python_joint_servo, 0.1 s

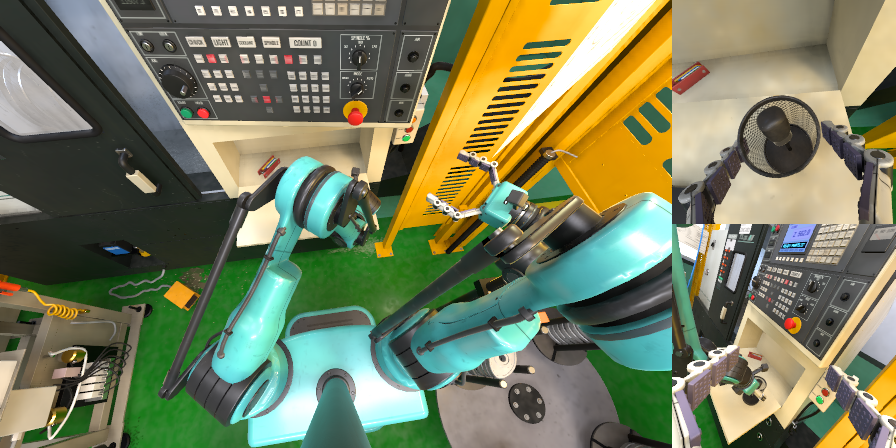R joints 63 9 148 86 105 76, 373 -303 1223, 74 67 -7, 66 -71 22, 116. L joints -40 55 160 -35 64 58, 586 -119 880, 67 11 -73, 17 -99 0, 102. Torso joints 226. Camera 36 -11 1713, 45 -6 -89, -14 -99 0
right.servo_j([1.094, 0.165, 2.589, 1.498, 1.826, 1.326])
right.gripper.move(0.116)
left.servo_j([-0.702, 0.961, 2.791, -0.618, 1.113, 1.021])
left.gripper.move(0.102)
torso.move(0.226)

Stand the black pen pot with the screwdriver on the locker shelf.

left.servo_j([-0.703, 0.960, 2.790, -0.618, 1.115, 1.021])
left.gripper.move(0.068)
